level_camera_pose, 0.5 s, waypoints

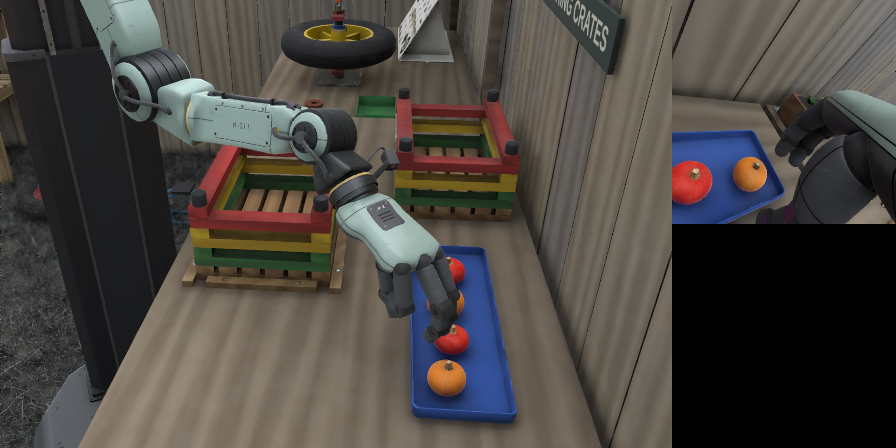R 103 533 657, 14 97 -18, 57 -23 -79, 59, tips 19 17 148, 31 95 150, 8 95 150, -13 48 80. Base. Camera 1483, 0 52 86, 100 0 0
R526633414514597482557477421059t500500500i500500500m500500500r500500500 B500500500

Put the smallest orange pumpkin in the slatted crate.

R536637406513596475541472413059i501500500m499500500
